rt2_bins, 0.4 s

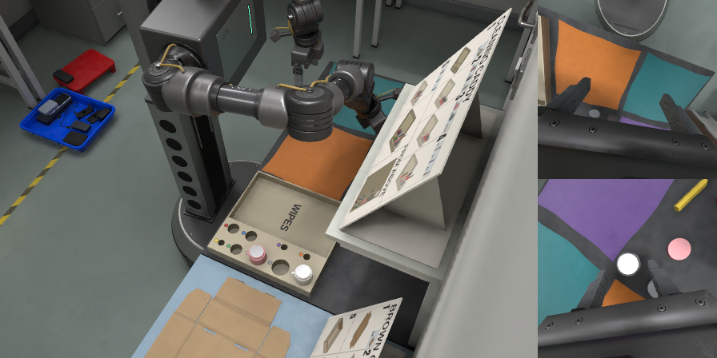R 555 22 87, 33 30 -89, 67 -74 0, 63. L 315 40 214, 0 0 -100, 0 100 0, 110. Base. Camera 735 -1026 1253, -29 53 -80, 92 39 -8

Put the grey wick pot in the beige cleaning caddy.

0 136 136 100 128 128 128 110 128 128 128 128 128 128 0 128 128 128
